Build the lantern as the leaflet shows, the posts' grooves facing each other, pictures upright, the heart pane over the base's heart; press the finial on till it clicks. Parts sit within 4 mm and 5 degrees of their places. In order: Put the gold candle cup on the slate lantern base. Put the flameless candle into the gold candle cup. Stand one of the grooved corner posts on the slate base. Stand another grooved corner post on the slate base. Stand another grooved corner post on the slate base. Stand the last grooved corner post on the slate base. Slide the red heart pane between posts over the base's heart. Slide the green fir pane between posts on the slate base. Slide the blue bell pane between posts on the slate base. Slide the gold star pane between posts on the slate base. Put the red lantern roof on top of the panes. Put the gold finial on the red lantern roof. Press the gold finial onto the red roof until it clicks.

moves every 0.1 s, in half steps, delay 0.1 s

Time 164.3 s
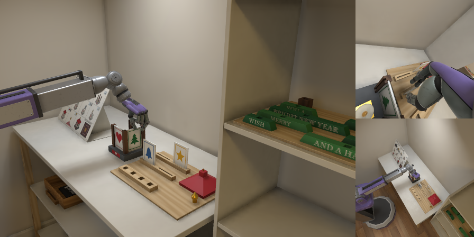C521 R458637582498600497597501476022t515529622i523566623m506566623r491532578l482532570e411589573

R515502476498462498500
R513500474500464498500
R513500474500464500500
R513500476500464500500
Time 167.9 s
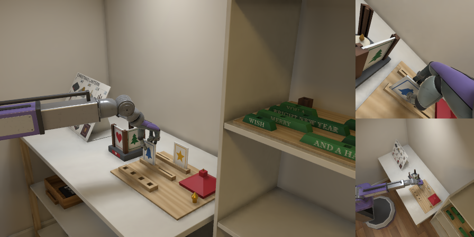C521 R470651566505600493575501566017t515531622i523562623m506564623r491532578l482532570e425601539

Rt500505500i500498499m500496500
Rm500496500
Rt500504500i500499500m500496500
Rt500504500i500496499m500496500
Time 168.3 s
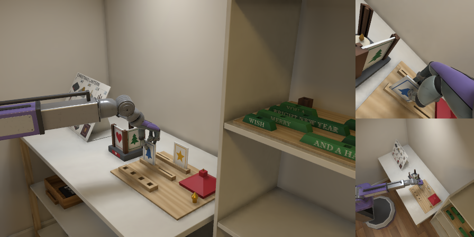C521 R470651566505600493575501566007t515536622i523558622m506559623r491532578l482532570e425601539

Rt500504500m500496500
Rt500504500i500496499m500496500
Rt500499500i500501500
Rt500507497i499498500m500498499r500499499l501500499
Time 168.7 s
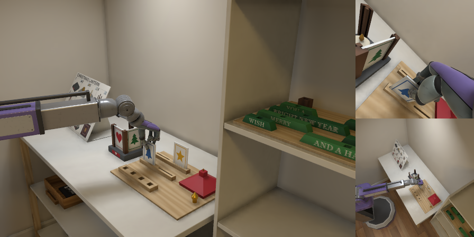C521 R470651566505600493575501566001t515539623i524555621m506555623r491532578l482532570e425601539

Rt502515493i499494498m499495496r500499496l501500497
Rt502520490i498491497m499492495l502499496
Rt502518491m499491495r500499496l502499496
R498492498t502517492r500499496l502500496
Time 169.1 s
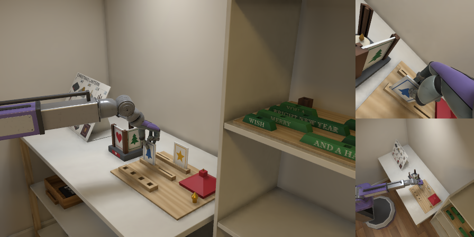C521 R470651566505600493575501566000t515541621i523555621m506555622r492531575l483531567e425601539

R498482498r500499496l501500496
R500474498r500499496l501499496
R500470498r500499496l501499496
R498476498i499491497r500499496
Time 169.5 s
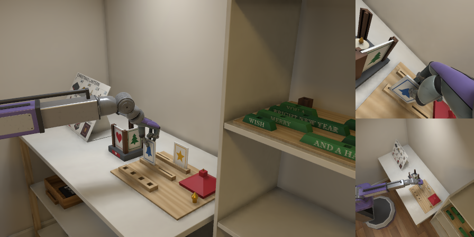C521 R470648566505600493575501566000t515541621i523555621m505555622r492529571l484530561e425599539

R498486498r500499496l500500498
Rr500500496l500501498
R500498498
Rr500500497
R498494498
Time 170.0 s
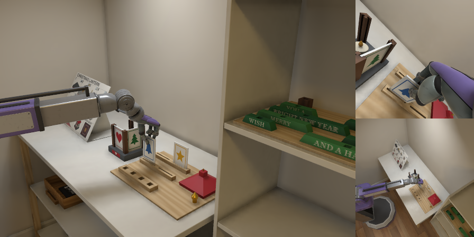C521 R470646566505600493575501566000t515541621i524555621m505555622r492529566l483531557e425597539

R498476498t502517493r500500497
R498454500
R498430502
R497414506
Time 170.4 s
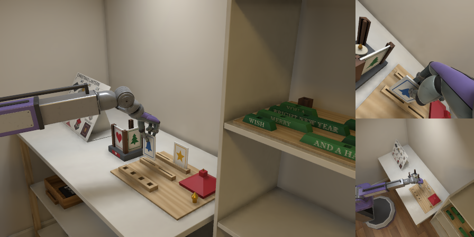C521 R470641566505600493575501566000t515541621i524555621m505555622r492528565l483531557e425593539

R491402513
R487402524502500500500
R479420545
R471442568502500500500
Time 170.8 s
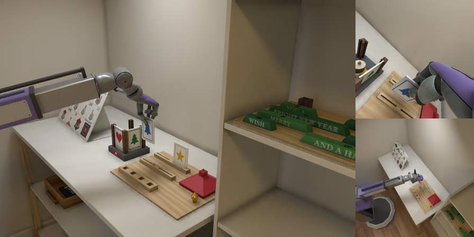C521 R468622569505600493575500566000t515541621i524555621m505555622r492528565l483531557e424577541

R465472584504500498500
R460492591
R458502593504502500500
R460502591506502499500
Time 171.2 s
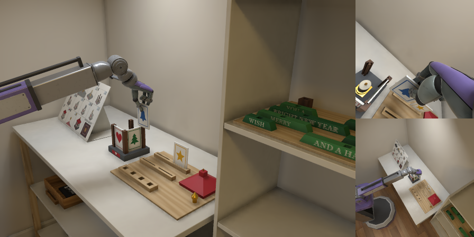C521 R461615586506600495575499566000t515541621i524555621m505555622r492528565l483531557e418571555

R464502578
R471500564504500498500i497490496m500492496
R477498547
R483500532
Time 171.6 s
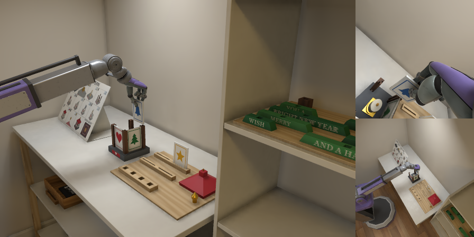C521 R454616603507600497576496565000t515541622i524555621m505555622r492528565l483531557e412572569

R490504519502500500500
R495508507
R498504500502500500500
R500500498
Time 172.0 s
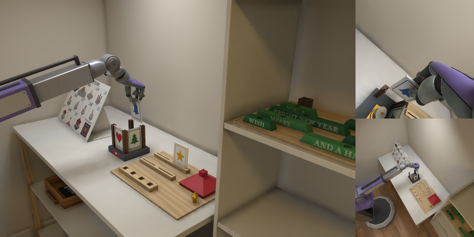C521 R452617608508600498576496565000t515541622i523555621m506555622r492528565l483531557e410574573

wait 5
R500496496
hold
hold
hold
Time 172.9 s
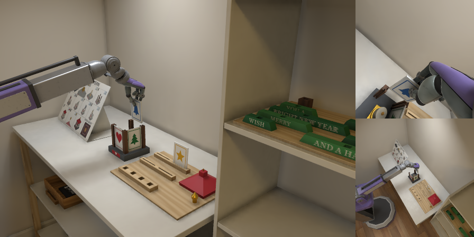C521 R452618608508600499576495565000t515541622i523555621m506555622r492528565l483531557e410574573

R496500498498500500500
R494502501496502500500
R496502500496502500500
hold
hold
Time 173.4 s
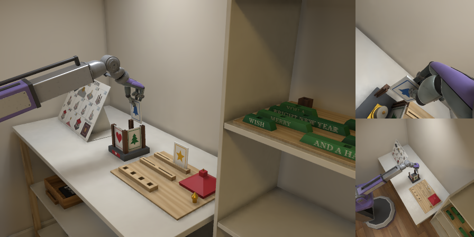C521 R451618609507600496576497564000t515541622i523555621m506555622r492528565l483531557e410574574

hold
R498498498
R498502498
R498504498
R498504498
R498504498
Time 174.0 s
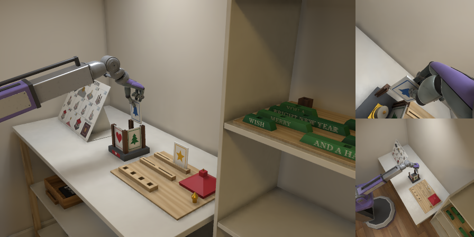C521 R451619609507600496576497564000t515541622i523555621m506555622r492528565l483531557e409575575

R500506498
R500506496
R500504496
R498502496
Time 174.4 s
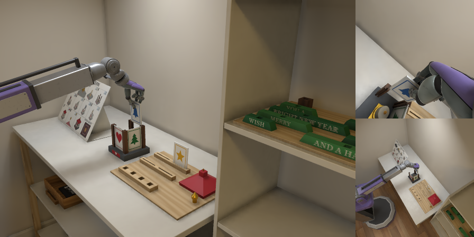C521 R451621609507600496576497564000t515541622i523555621m506555622r492528565l483531557e409576575

hold
hold
R500496498
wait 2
R500512496
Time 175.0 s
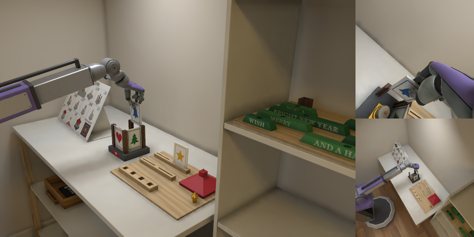C521 R451622609507600496576497564000t515541622i523555621m506555622r492528565l483531557e409577575

R500528496
R498546498
R498560498
R500568498
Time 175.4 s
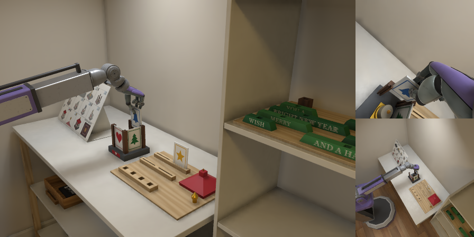C521 R451629609507600496576497564000t515541622i523555621m506555622r492528565l483531557e409582575

R500570496
R500558496
R498544498
R498532498
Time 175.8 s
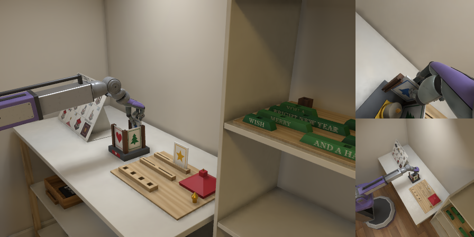C521 R451643609507600496576497564000t515541622i523555621m506555622r492528565l483531557e409594574

R498522498
R500510496
hold
hold
